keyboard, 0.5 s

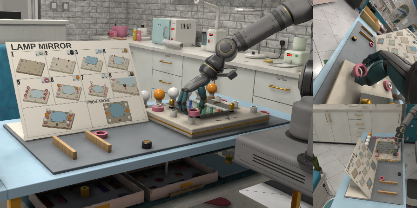R 122 310 1183, 0 100 0, -96 0 -26, 32, tips 13 13 104, 20 58 105, 6 57 105. Base. Camera 1234, 1 24 97, 100 -4 0

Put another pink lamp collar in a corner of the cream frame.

> a1 f2 x15 thumb 0 -3 1 index 0 1 1 middle -1 2 0
